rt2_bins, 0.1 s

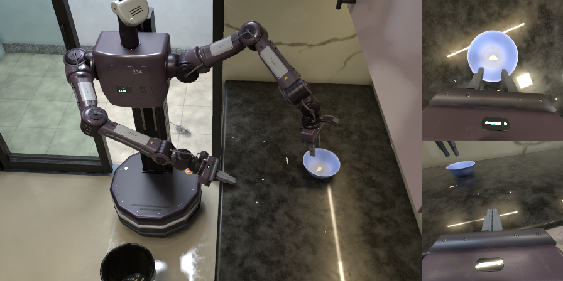R 443 424 869, 18 92 -34, 98 -19 0, 0. L 339 742 955, 14 26 -95, 88 -47 0, 40. Camera 1419 399 2140, -68 -4 -73, -6 100 0

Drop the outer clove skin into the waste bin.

0 127 128 127 131 128 128 185 123 118 140 124 130 128 161
